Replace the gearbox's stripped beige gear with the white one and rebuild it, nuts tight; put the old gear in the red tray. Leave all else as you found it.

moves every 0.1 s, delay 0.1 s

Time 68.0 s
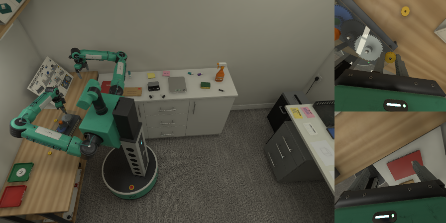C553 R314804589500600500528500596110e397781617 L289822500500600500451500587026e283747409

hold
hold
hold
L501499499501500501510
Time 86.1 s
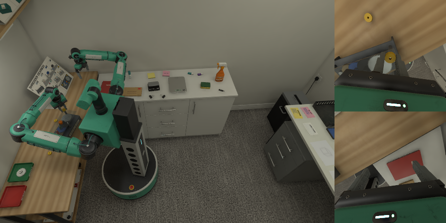C553 R314804589500600500528500596110e397781617 L289822500500600500559500581026e278758408

L501499499501442500500
L501499499501442500500e508482503
L501499499501443500500
L501499499500443500500
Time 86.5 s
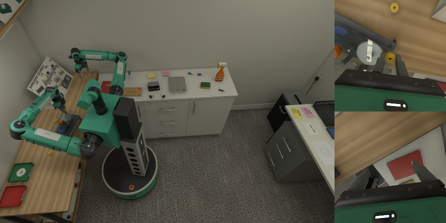C553 R314803589500600500528500596110e397781617 L289822500500600500480500598026e281751408

L501498499500455500500
L501496499500477500500
L501496499e502496501
L501497499e501498501
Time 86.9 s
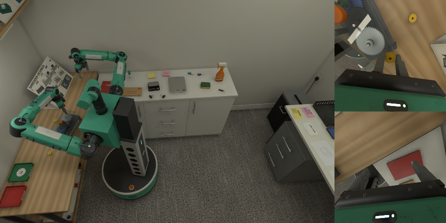C553 R314804589500600500528500596110e397781617 L289821500500600500435500576026e284746409

Le500500501
hold
hold
L501487499
L499477499500502500500
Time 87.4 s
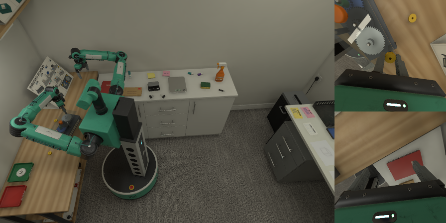C553 R314804589500600500528500596110e397781617 L289820500500600500435500576026e284745409

L489473502500515500500
L476478505500529500500e496509504
L463489509500537500500e493517509
L456500512500541500500e491524514
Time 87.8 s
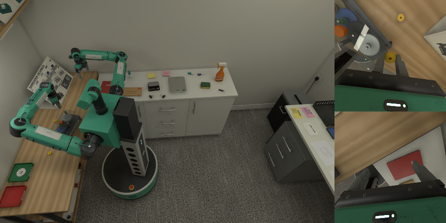C553 R314804589500600500528500596110e397781617 L282810502500600500458500591026e284745409

L454511512500543500500e489530518
L456519511500542501500e490532518
L463530510500542501500e491535517
L471538507500543501500e492535515
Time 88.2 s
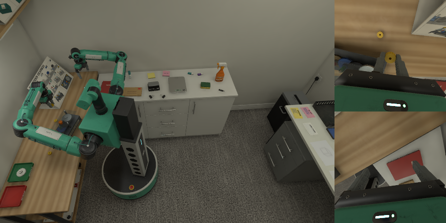C553 R314804589500600500528500596110e397781617 L263816507501600500517500599026e280756415

L480545505500543501500e493534511
L488548503501542501500e493533507
L495549501501537501500e494532504
L499548499500530501500e495532504
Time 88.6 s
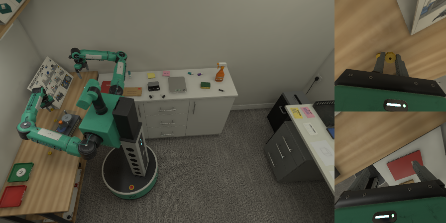C553 R314803589500600500528500596110e397781617 L255835510500600500571500571026e277770419

L501540499500517500500e497526504
L501529500500506500500e499517504
L501518499
L502513499
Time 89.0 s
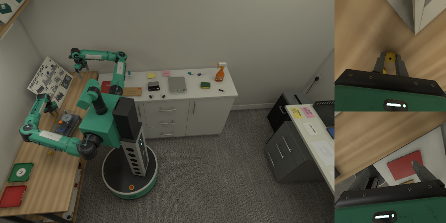C553 R314803589500600500528500596110e397781617 L255851510500600500584500554026e276780420

L501506499
hold
hold
L500501499500500500510
hold
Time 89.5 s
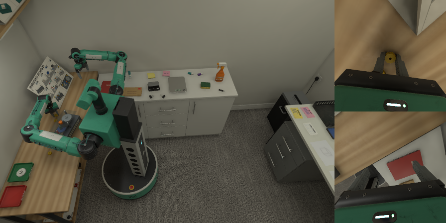C553 R314804589500600500528500596110e397781617 L255853510500600500584500554026e276781420

hold
L501498499
L501491499
L501480498
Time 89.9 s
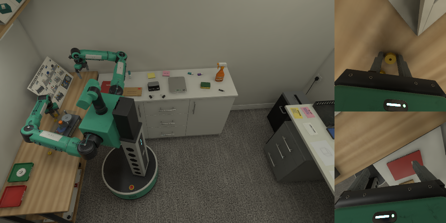C553 R314804589500600500528500596110e397781617 L255854510500600500584500554036e276782421

L501466498500498500504
L501454498500495500500e504475500
L503447497501491500500
L506446494500487500500
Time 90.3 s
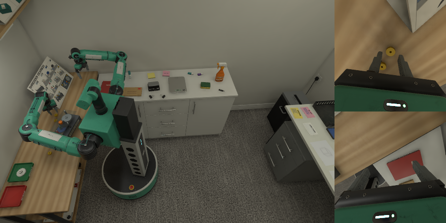C553 R314804589500600500528500596110e397781617 L255841510500600500582500557040e276775420

L511449488500485500500
L517453480500485500500e504471481
L524461472500485500500e504471472
L530471466500485500500e503476466
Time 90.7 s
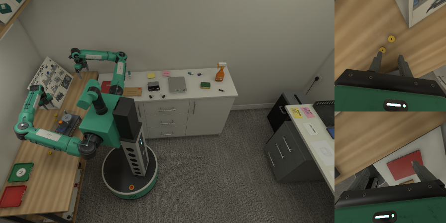C553 R314804589500600500528500596110e397781617 L259820505500600500569500572040e278763414

L535481463500484499500e503482462
L537490460500484499500e503486461
L537496459500484499500e504489461
L537499458500485500500e506489461
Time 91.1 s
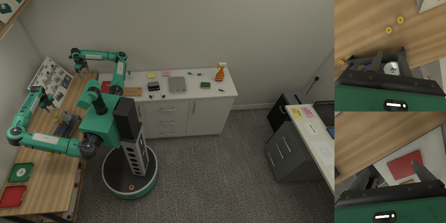C553 R314804589500600500528500596110e397781617 L272811491499600500551500586040e279754397

L537500459500485499500
L538501459500485499500
L531506466500487499500
L520512478500490499500
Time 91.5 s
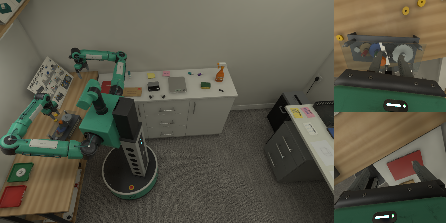C553 R314804589500600500528500596110e397781617 L287811474499600501531500595040e282749381

L510514489499494499500
hold
L501502499500499500500
L501499499
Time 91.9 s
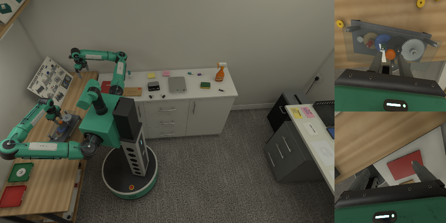C553 R314804589500600500528500596110e397781617 L293816468500600500521500598040e283750376

hold
L501503499
L501511499
L501515499
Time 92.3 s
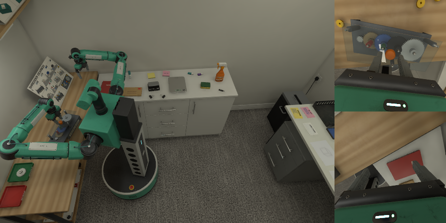C553 R314803589500600500528500596110e397781617 L293816468500600500521500598040e282750376

L501513498e498504502
L501508499
L501503499
L501501499
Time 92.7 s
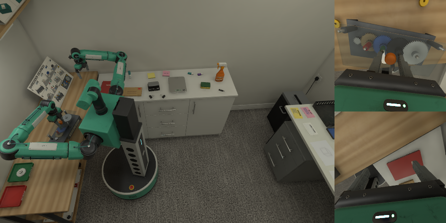C553 R314804589500600500528500596110e397781617 L293821468500600500521500598040e282752377

hold
L501499499500500500460
L501499499
hold
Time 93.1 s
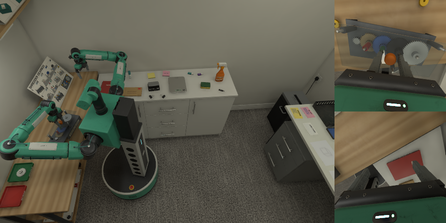C553 R314804589500600500528500596110e397781617 L293822468500600500521500598039e282752377

hold
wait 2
L501494499
L501489498
L501485499
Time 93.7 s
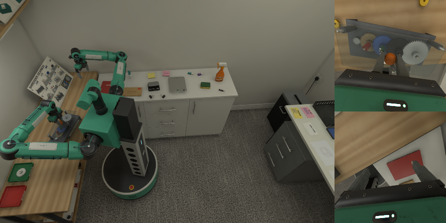C553 R314804589500600500528500596110e397781617 L293821468500600500521500598027e282752377

L501484499
L501484499
L501486498
L501491499
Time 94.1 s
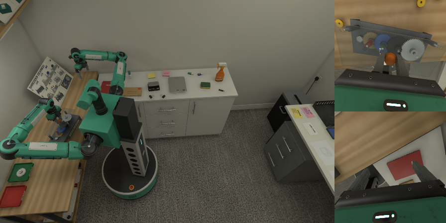C553 R314804589500600500528500596110e397781617 L293815468500600500521500598027e283749376

hold
hold
hold
L494490499500498500500
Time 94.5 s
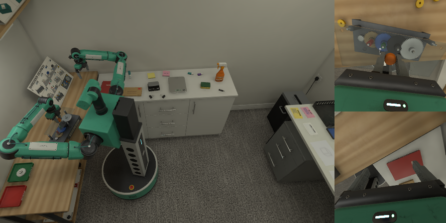C553 R314804589500600500528500596110e397781617 L293813468500600500521500598027e283749376

L485483500500495500500
L468485502500490500500e501497502
L455494504500486500500e498501506
L447498505500484500500e496504509
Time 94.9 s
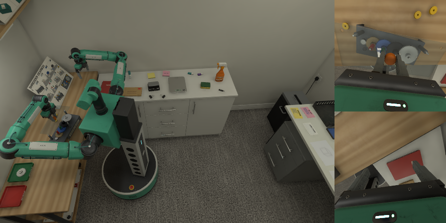C553 R314803589500600500528500596110e397781617 L283809469500600500511500599027e284748376

L445499506501484501500e494507512
L446499506501485501500e494507515
L446500505500485501500e494507518
L446500505500484501500e493509521
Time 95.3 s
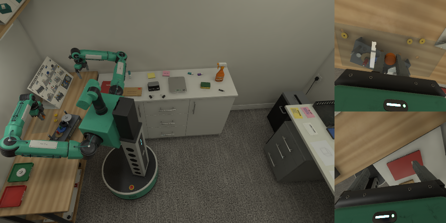C553 R314804589500600500528500596110e397781617 L260809472501600500488500599027e282750380

L449504505500485501500e493510523
L461520504500489501500e492516519
L475537502500493501500e491522512
L489550500e490526506
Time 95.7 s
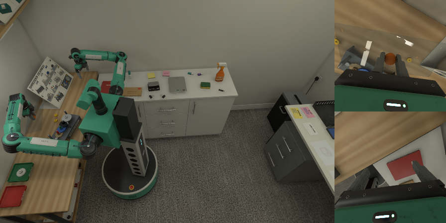C553 R314804589500600500528500596110e397781617 L242814475500600500470500595027e279754388

L497553499e491526503
L501554499e492526502
L502552500501500500500e493525503
L502543500
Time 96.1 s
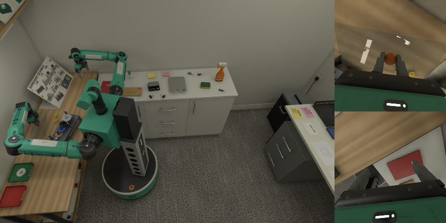C553 R314803589500600500528500596110e397781617 L240837475500600500468500595027e276764390

L501532499
L501522499
L501514499
L501506499
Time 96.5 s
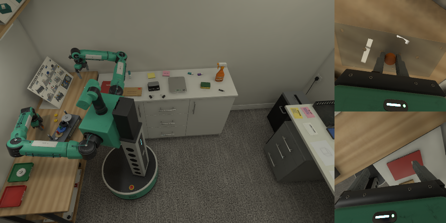C553 R314804589500600500528500596110e397781617 L240850475500600500468500595027e274772391

hold
hold
L501500499500500500512
hold
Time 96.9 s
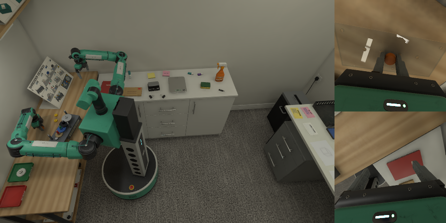C553 R314804589500600500528500596110e397781617 L240851475500600500468500595030e273773391

hold
hold
L500492499
L500480499
L502465498500501500491e504482499
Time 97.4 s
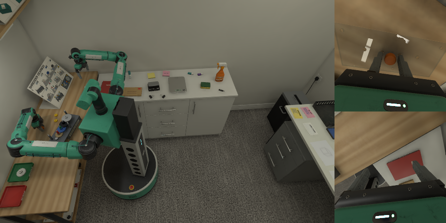C553 R314804589500600500528500596110e397781617 L240851475500600500468500595039e274773391

L504453497500504500500e506476497
L508446495500508501500e507475494
L515446492500511500500e508476489
L525452488500512500500e509477483
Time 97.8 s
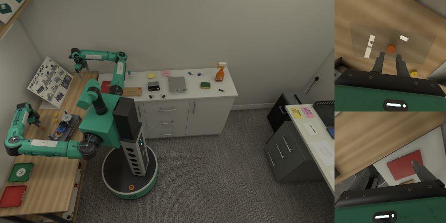C553 R314804589500600500528500596110e397782617 L241833474499600500474500596030e276763388

L534461483500512500500e510480477
L543473479500512500500e510484473
L548483477500512499500e510489471
L551491476500512499500e510493471
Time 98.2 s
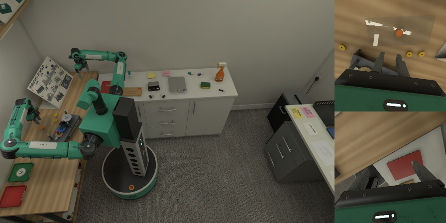C553 R314804589500600500528500596110e397781617 L254817468499600500491499600030e280754378

L552497476500512499500e510496472
L552500476499512500500
L551501476499511500500
L543505479500510499500
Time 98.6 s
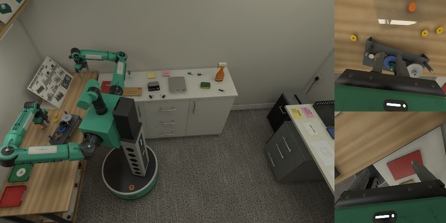C553 R314804589500600500528500596110e397781617 L275814458499600500509500600030e285751366

L529512486500508499500
L515514493500505499500
hold
L502502499
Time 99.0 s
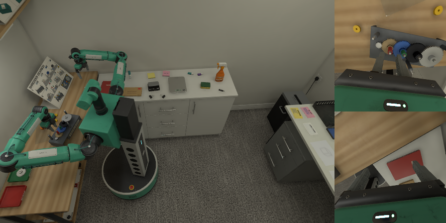C553 R314803589500600500528500596110e397781617 L288818452499600500520500598030e286753360

hold
hold
hold
L500507499
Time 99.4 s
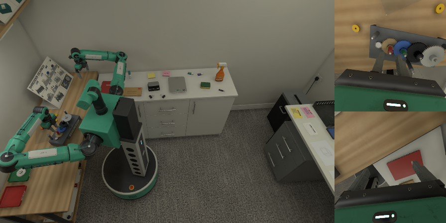C553 R314804589500600500528500596110e397781617 L288819452500600500520500598030e286754359

L500515499e497505502
L500520499e496507503
L501519499e496507503
L501515498
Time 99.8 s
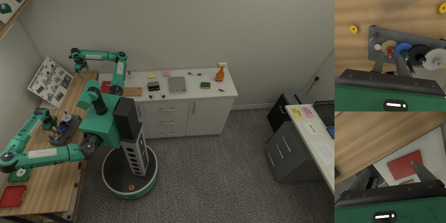C553 R314804589500600500528500596110e397781617 L288824452500600500520500598030e285755360

L501510498500500500500
L500505499
L501502499
L501500499
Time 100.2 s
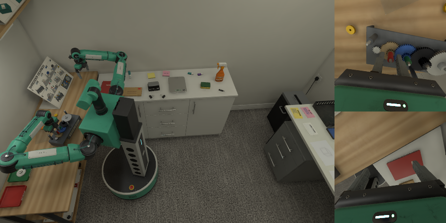C553 R314804589500600500528500596110e397781617 L288829452500600500520500598030e284757360

L501500499500500500470
hold
hold
hold
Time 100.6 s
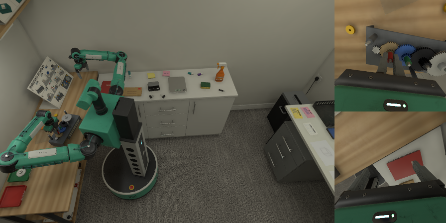C553 R314804589500600500528500596110e397781617 L288829452500600500520500598014e284757361

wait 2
L501492499
L501484499
L501478499
L501476499
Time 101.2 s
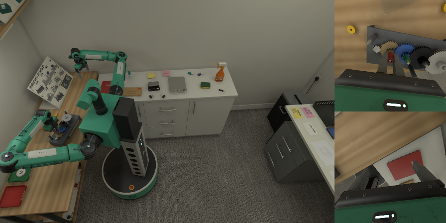C553 R314804589500600500528500596110e397781617 L288826452500600500520500598014e285756360

L501475499
L501475496
L501476486
L502479473e515494475
